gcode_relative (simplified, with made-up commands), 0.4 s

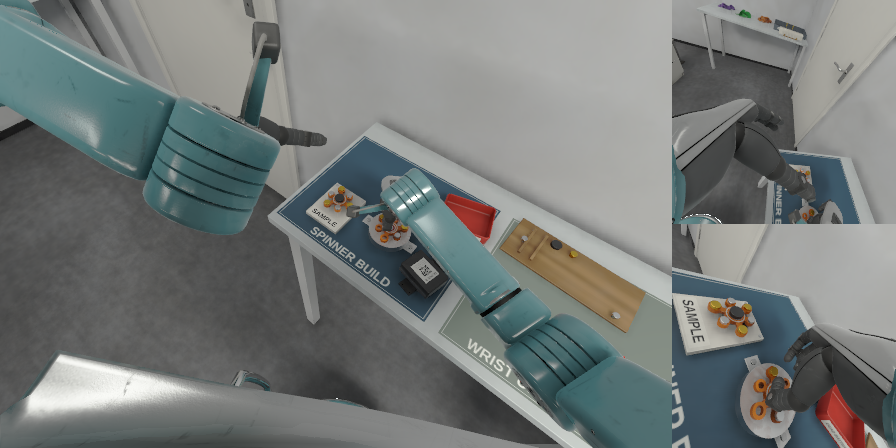R 542 -23 36, 0 0 -100, 100 4 0, 18, tips 17 24 107, 17 69 108, 7 45 68. L 420 143 336, 72 -36 -59, -23 -93 29, 96, tips 15 12 123, 21 -106 124, 4 -106 125. Base. Camera 114 13 626, 54 10 -83, 18 -98 0

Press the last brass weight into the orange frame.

T1 G91 G1 X-3.5 Y-74.7 Z10.9 A0.0 B0.0 C0.0 S17.5
T1 M100 (middle) 0.0 -1.4 4.3
